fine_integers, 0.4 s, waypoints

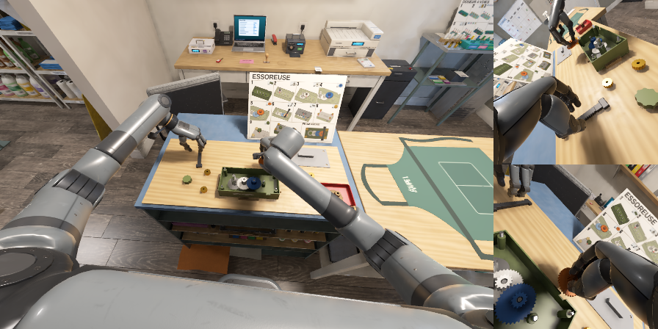R 571 -22 95, 0 0 -100, 95 30 0, 10, tips 17 32 123, 25 58 125, 6 57 124, -13 41 58. L 613 286 70, 0 0 -100, -18 98 0, 25, tips 17 -26 124, 25 -68 124, 6 -67 125, -13 -40 67. Base. Head 6 53. Camera 124 8 643, 60 6 -80, 10 -99 0
57077,-2177,9496,18624,25300,47,960,1652,3177,12325,2453,5843,12456,560,5731,12421,-1331,4057,5841,61276,28568,7031,2778,-31277,75,2518,1724,-2584,12369,2543,-6798,12443,560,-6705,12476,-1310,-4024,6677,0,0,0,1048,9266

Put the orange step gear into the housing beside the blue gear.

49650,-2051,9651,18633,25321,-21,0,1857,4661,11887,2357,4997,12167,560,5084,12125,-1331,4160,5675,61249,28554,7082,2781,-31287,67,2523,1726,-2595,12370,2551,-6780,12439,560,-6698,12479,-1320,-4020,6608,4,0,-2,1051,9265
